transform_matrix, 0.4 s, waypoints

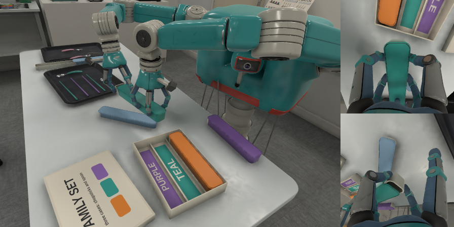R 471 -261 95, 1 26 -97, -100 2 -1, 32, tips 0 -23 122, 83 0 119, 0 23 122, -84 0 118. L 473 -91 102, 0 -1 -100, 72 70 -1, 56, tips 0 35 122, 35 0 122, 0 -35 123, -35 0 122. Base. Camera 825 326 455, -60 -56 -57, -71 70 6
right matrix: -0.015 -1.000 0.013 0.471 -0.965 0.018 0.261 -0.261 -0.261 -0.009 -0.965 0.095; gripper: 0.032; thumb: 0.000 -0.023 0.122; index: 0.083 0.000 0.119; middle: 0.000 0.023 0.122; ring: -0.084 0.000 0.118
left matrix: -0.697 0.717 -0.003 0.473 0.717 0.697 -0.011 -0.091 -0.006 -0.010 -1.000 0.102; gripper: 0.056; thumb: 0.000 0.035 0.122; index: 0.035 0.000 0.122; middle: 0.000 -0.035 0.123; ring: -0.035 0.000 0.122
base: 0.000 0.000 0.000

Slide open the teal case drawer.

right matrix: -0.016 -1.000 0.014 0.470 -0.965 0.019 0.260 -0.306 -0.261 -0.009 -0.965 0.096; gripper: 0.018; thumb: 0.000 -0.011 0.117; index: 0.078 0.000 0.121; middle: 0.000 0.006 0.115; ring: -0.084 0.000 0.119
left matrix: -0.697 0.717 -0.004 0.474 0.717 0.697 -0.009 -0.047 -0.004 -0.009 -1.000 0.101; gripper: 0.041; thumb: 0.000 0.008 0.111; index: -0.002 0.001 0.105; middle: 0.000 0.002 0.105; ring: 0.002 0.001 0.104
base: 0.000 0.000 0.001
